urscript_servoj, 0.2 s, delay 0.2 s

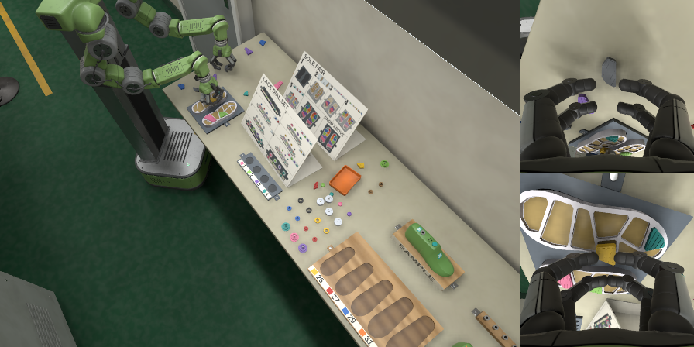R joints -22 -36 75 63 30 -116 -1, 438 -93 40, 17 -10 -98, 49 87 0, 19, tips 18 -18 132, 18 17 130, -18 6 131, -18 -6 131. L joints -1 -28 64 66 146 128 -45, 431 140 25, -1 -20 -98, 100 -5 0, 28, tips 18 22 130, 18 -22 130, -18 -22 130, -18 22 130. Torso joints 771. Base. Camera 996 -1274 1593, -15 46 -88, 98 17 -8
servoj([-0.3920, -0.6333, 1.3056, 1.0979, 0.5157, -2.0227, -0.0119]) # right
rq_move(217) # right
set_thumb([0.018, -0.018, 0.132]) # right
set_index([0.018, 0.017, 0.130]) # right
set_middle([-0.018, 0.006, 0.131]) # right
set_ring([-0.018, -0.006, 0.131]) # right
servoj([-0.0238, -0.4953, 1.1159, 1.1601, 2.5479, 2.2309, -0.7811]) # left
rq_move(199) # left
set_thumb([0.018, 0.022, 0.130]) # left
set_index([0.018, -0.022, 0.130]) # left
set_middle([-0.018, -0.022, 0.130]) # left
set_ring([-0.018, 0.022, 0.130]) # left
set_torso([0.771])
set_base([0.000, 0.000, 0.0000])

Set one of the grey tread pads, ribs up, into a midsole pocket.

servoj([-0.3917, -0.6277, 1.2876, 1.0939, 0.5030, -1.9990, -0.0222]) # right
rq_move(247) # right
set_thumb([0.018, -0.014, 0.130]) # right
set_index([0.018, 0.012, 0.128]) # right
set_middle([-0.018, 0.002, 0.128]) # right
set_ring([-0.018, -0.002, 0.128]) # right
servoj([-0.0118, -0.4742, 1.0653, 1.1509, 2.5830, 2.1726, -0.7588]) # left
rq_move(204) # left
set_thumb([0.018, 0.021, 0.130]) # left
set_index([0.018, -0.020, 0.129]) # left
set_middle([-0.018, -0.019, 0.129]) # left
set_ring([-0.018, 0.019, 0.129]) # left
